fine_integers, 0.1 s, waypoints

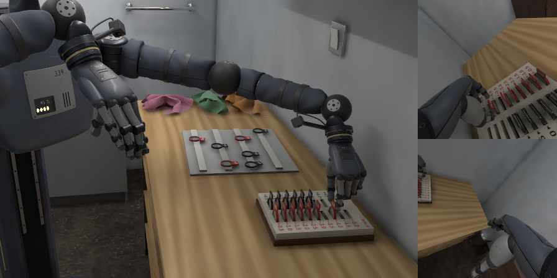R 495 -119 313, 0 0 -100, 100 0 0, 96, tips 15 -12 123, 21 106 124, 4 106 125, -13 107 122, -28 104 102. L 726 336 74, 0 -4 -100, -71 70 -2, 17, tips 14 -25 124, 15 -69 126, 7 -45 69, -10 -41 61, -22 -40 56. Base. Camera 1061 -595 627, -56 73 -39, 78 62 3
49543,-11908,31323,-22210,-22217,7,9600,1495,-1204,12306,2111,10564,12424,395,10632,12533,-1254,10668,12163,-2814,10435,10223,72574,33551,7397,12109,-28801,502,1710,1441,-2490,12430,1524,-6942,12597,661,-4460,6929,-1029,-4130,6104,-2197,-3980,5556,0,0,0

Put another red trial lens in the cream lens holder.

49517,-11932,31353,-22213,-22217,4,9600,1492,-1200,12307,2112,10562,12425,393,10631,12533,-1256,10666,12164,-2816,10434,10224,72033,33803,9148,12096,-28763,608,1695,1459,-2526,12439,1522,-6886,12591,661,-4429,7188,-1028,-4136,6281,-2179,-3983,5654,1,0,-5
